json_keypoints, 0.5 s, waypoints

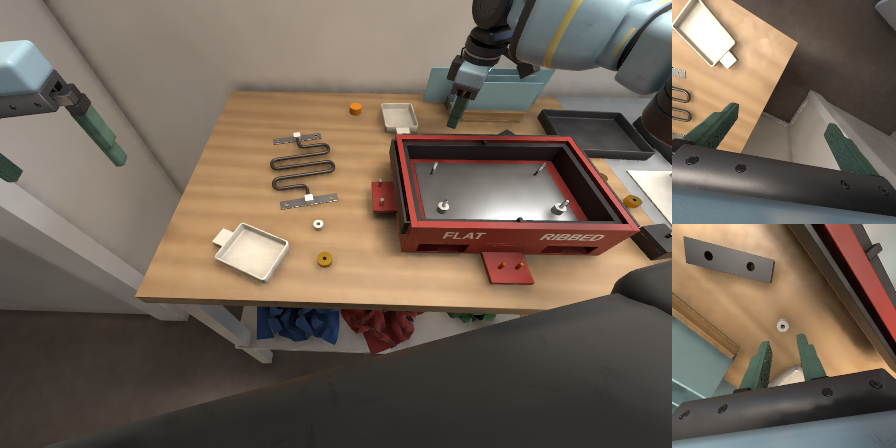R 653 -401 65, 1 1 -100, -71 70 0, 33. L 519 250 192, 0 1 -100, 0 100 1, 110. Base. Head -14 55. Camera 194 -17 421, 56 -13 -82, -23 -97 0
{"right": {"points": [652.8, -401.6, 185.2, 672.3, -419.2, 65.2, 634.7, -382.4, 65.3]}, "left": {"points": [519.0, 249.3, 311.9, 519.0, 315.2, 192.3, 519.3, 185.2, 191.4]}, "base": [0.0, 0.0, 0.000], "head": [-0.237, 0.961]}

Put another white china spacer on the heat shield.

{"right": {"points": [647.8, -406.0, 134.2, 667.4, -424.7, 14.4, 629.8, -387.9, 14.0]}, "left": {"points": [518.8, 249.5, 312.2, 518.8, 315.3, 192.6, 519.1, 185.3, 191.7]}}
